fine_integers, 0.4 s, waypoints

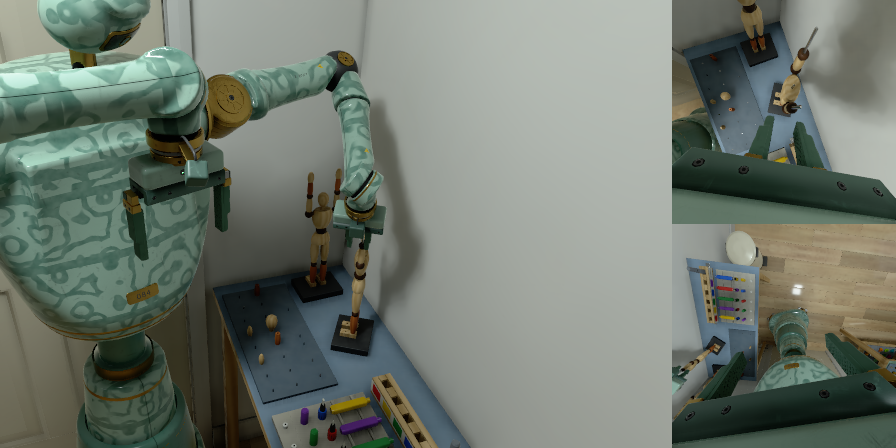R 348 -18 645, 0 1 -100, 0 -100 -1, 110. L 191 503 353, -23 30 -93, 78 62 0, 28. Base. Camera 965 -336 1080, -61 60 -51, 67 74 7
34789,-1813,64530,-31364,-5,6,11000,19105,50285,35288,-12126,-25063,-2432,2844,0,0,0

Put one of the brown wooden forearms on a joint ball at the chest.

34773,-1813,64536,-31363,-7,7,11000,7928,44775,26042,-9591,-26012,-1913,2844,2,20,-4
